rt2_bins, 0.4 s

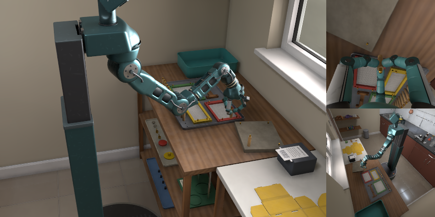R 613 111 89, -1 0 -100, -97 26 1, 8, tips 0 -13 136, 11 6 136, -11 6 136. Base. Camera -130 -1299 1056, 23 82 -52, 96 -27 0

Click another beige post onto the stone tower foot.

0 159 115 122 128 127 117 243 128 128 128 128 128 128 128 128 128 128 128 128
